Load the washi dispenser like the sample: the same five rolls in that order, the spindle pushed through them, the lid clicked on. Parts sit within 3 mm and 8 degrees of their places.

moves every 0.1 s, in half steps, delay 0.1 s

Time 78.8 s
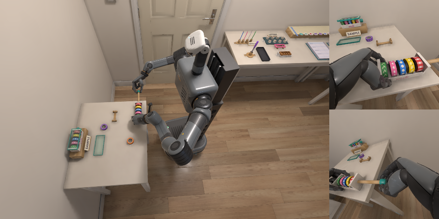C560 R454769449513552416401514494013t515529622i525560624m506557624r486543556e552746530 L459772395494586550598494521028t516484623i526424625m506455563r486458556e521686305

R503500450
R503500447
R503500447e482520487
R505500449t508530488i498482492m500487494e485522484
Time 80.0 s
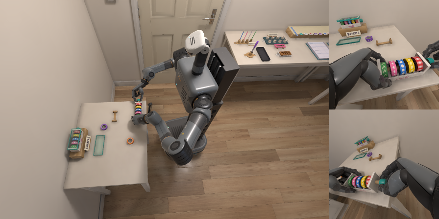C560 R456769430513551415401514493013t516529623i525560624m506557624r486543556e544752527 L459772395494587550598494521028t516484623i526424625m506455563r486458556e520686306

R497502500t499500500i500501500m500501500
Rt500499500m500501500
Rt500499500i500502500m500502500
Rt500498500i500502500m500502500
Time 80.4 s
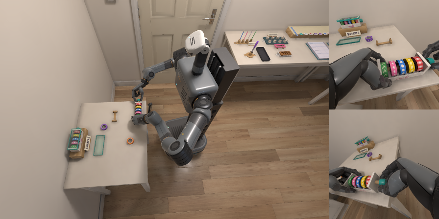C560 R456769430513551415401514493017t516526623i525562625m506558624r486543556e544752527 L459772395494587550598494521028t516484623i526424625m506455563r486458556e520686306

Rm500502500
R499500502t500499499
R499500502503500500500t500498500i500502500m500503500
R499498502510500498500t501493500i501509500m500512500r500498504
R497494500518502497500t501492501i501511500m500514500r500497506
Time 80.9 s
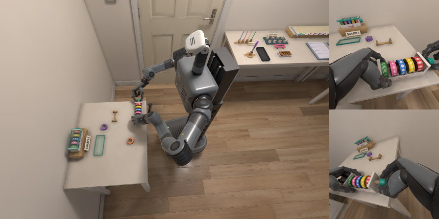C560 R456769430513553416401514494022t516524623i525564625m506562624r486543556e544752527 L459772395495587550598494521028t516484623i526424625m506455563r486458556e520686306

R500490500527502497500t501495501r500497507
R499490502531504495500r500499506
R497490500534504495500r500500504
R497490500536504494500t500501500r500500503
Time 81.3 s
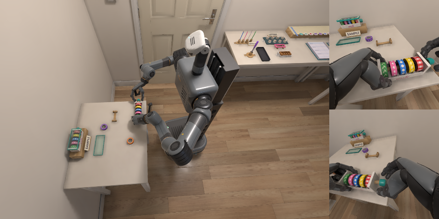C560 R456767431512568428402517499040t517518624i526575625m506575624r487540565e537752529 L459772395495587550598494521028t516484623i526424625m506455563r486458556e520686306

R498492499536504494500
R498494499536504494500r500500501e417502487
R498496496536504494500
R500496494536504494500
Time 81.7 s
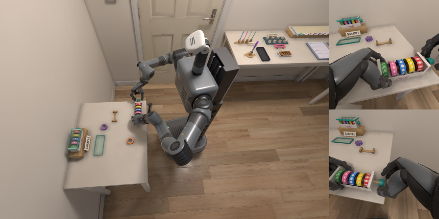C560 R456766431513586451402520509039t517519624i526575625m506575624r487540567e516752527 L459772395495587550598494521028t516484623i526424625m506455563r486458556e520686306

R498498496535502493500
R498500496534502495500e408482472
R498500496529502496500e415472477
R500500497524502497500e428468483
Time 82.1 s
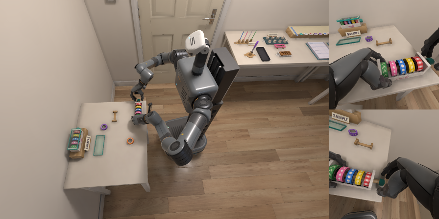C560 R456766431514595471403520516039t517519624i526575625m506575624r487540567e501750522 L459772395495587550598494521028t516484623i526424625m506455563r486458556e520686306

R498500499514502496500
hold
hold
R500502500
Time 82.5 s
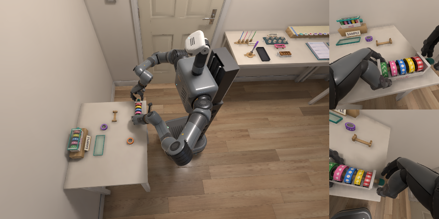C560 R456766431515597479404520519039t517519624i526575625m506575624r487540567e491746520 L459772395495587550598494521028t516484623i526424625m506455563r486458556e520686306

hold
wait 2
R497506500t500505500i500495500m500495500e498490506
R499510502e497484510
R499510502e495484512
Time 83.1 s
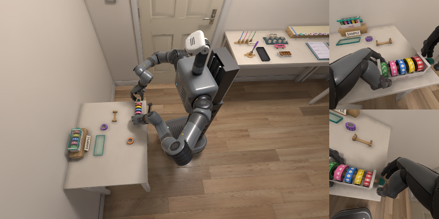C560 R456766431516596479404520519038t517520624i526574625m506574624r487540567e491745520 L459772395495587550598494521028t516484623i526424625m506455563r486458556e520686306

R499510502t500508498i500497499m500497499r500500499e495486509
Rt500501500i500499500m500499500r500501500e498492506
Rt500506499i500497500m500497500r500500499
Rt501510498i500494499m500495499r500500497
